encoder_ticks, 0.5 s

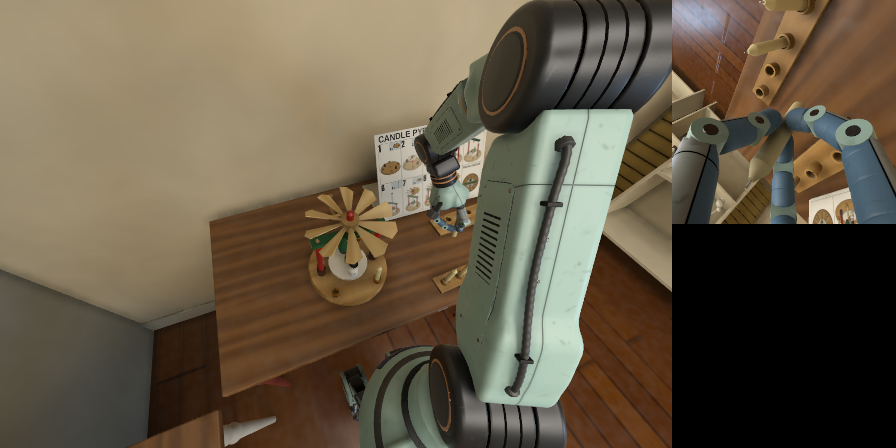R joints 24 26 110 -28 59 -7, 300 -263 161, -45 -30 -84, 89 -3 -46, 9, tips 0 -11 145, 9 5 146, -14 7 146. Torso joints 284. Base. Camera 40 186 725, 55 -19 -81, -33 -94 0
2319,2344,3300,1724,2720,1967,9,0,-11,145,9,5,146,-14,7,146,284,0,0,2048

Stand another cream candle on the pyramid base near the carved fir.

2204,2370,3116,1803,2889,1991,0,0,-2,141,-6,1,137,5,-3,135,284,0,0,2048
